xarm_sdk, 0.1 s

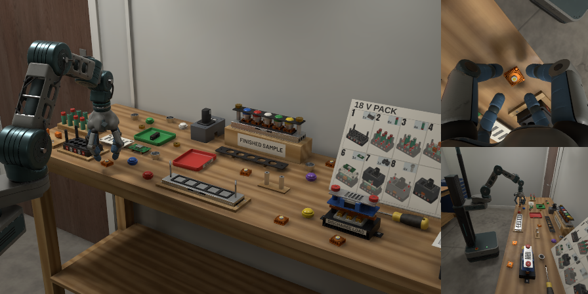R 600 -145 47, 0 0 -100, 29 96 0, 59, tips 0 -39 158, 39 0 158, 0 39 158, -39 0 158. Base. Camera -1097 -994 875, 89 23 -40, 25 -97 0
arm.set_servo_cartesian([600.0, -144.7, 47.4, -179.9, -0.1, 163.3])
arm.set_gripper_position(313)
arm.move_thumb(0.0, -39.2, 158.0)
arm.move_index(39.0, 0.0, 157.6)
arm.move_middle(0.0, 38.8, 157.6)
arm.move_ring(-38.8, 0.0, 157.6)
base.move(0.0, 0.0, 0.0)

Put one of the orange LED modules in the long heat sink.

arm.set_servo_cartesian([601.0, -144.5, 31.3, -179.9, -0.1, 154.8])
arm.set_gripper_position(258)
arm.move_thumb(0.0, -33.2, 158.0)
arm.move_index(34.6, 0.0, 157.6)
arm.move_middle(0.0, 34.4, 157.6)
arm.move_ring(-34.4, 0.0, 157.6)
